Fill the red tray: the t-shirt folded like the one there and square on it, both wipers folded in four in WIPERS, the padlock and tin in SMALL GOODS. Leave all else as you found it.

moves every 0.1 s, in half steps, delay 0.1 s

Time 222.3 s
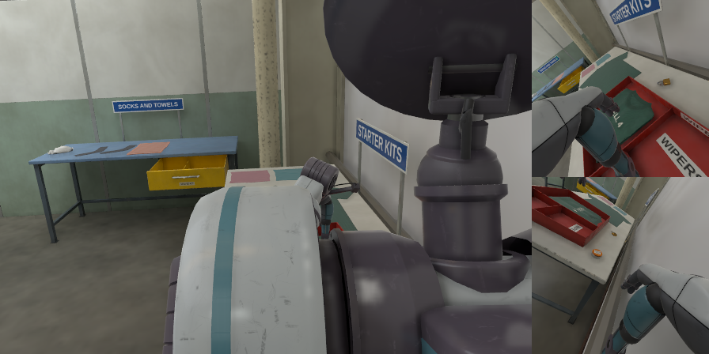C517 R650650417500600501502499600119t521486652i530630654m506630655e662653293 L540630520499600500498500400119t521514652i530370654m506370654e474628415

hold
L481500481
L450502454
L428504434
L422502428
L422502428
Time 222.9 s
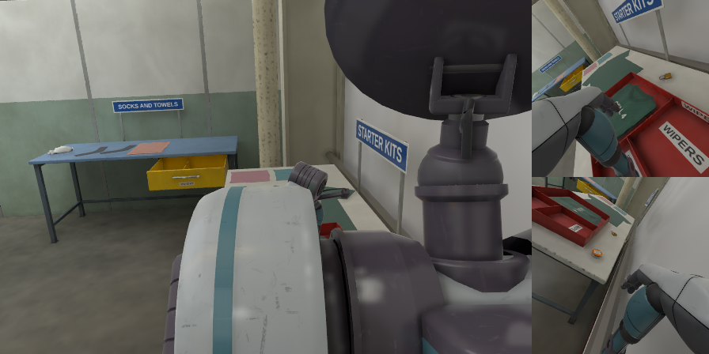C517 R650650417500600501502499600119t521486652i530630654m506630655e662653293 L529631510500600500498500400119t521514652i530370654m506370654e466632409

L423502430
L424504429
L424504429
L423502430
L423502430e425506437
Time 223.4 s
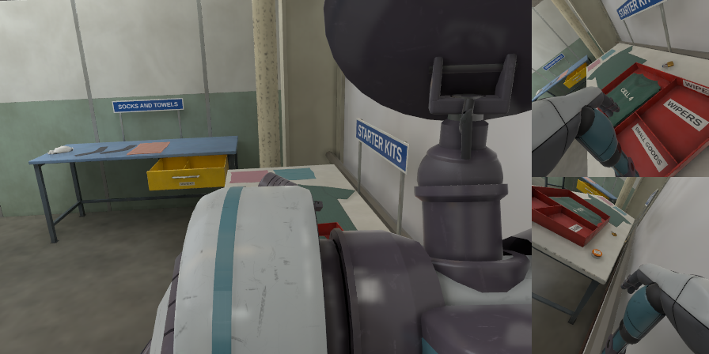C517 R650650417500600501502499600119t521486652i530630654m506630655e662653293 L511631493500600501498501400119t521514652i530370654m506370654e447639394

L423502430
L423504430
L424504427
L424502427
L423502430
